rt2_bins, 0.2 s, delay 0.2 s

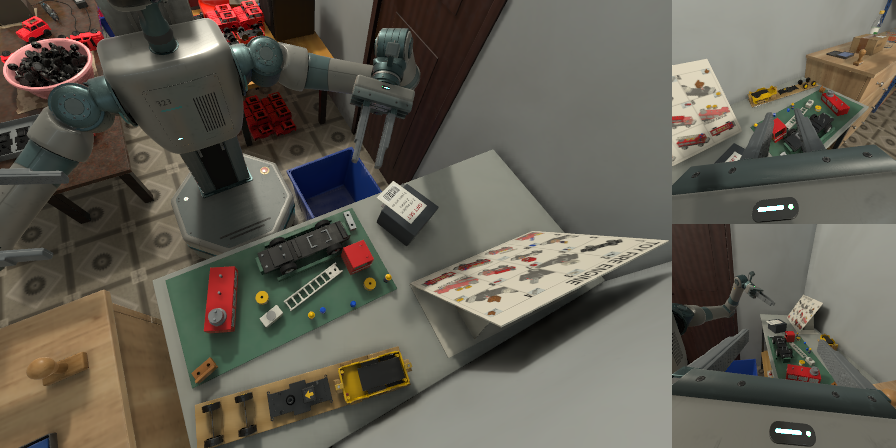R 464 -268 1095, 30 94 -14, 95 -31 -3, 128. L 555 293 1045, 70 -60 -39, -61 -79 11, 40. Base. Camera 866 8 1556, -36 27 -90, 46 88 8

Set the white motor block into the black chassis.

0 128 128 128 128 128 128 0 146 97 114 137 133 112 176 128 128 128
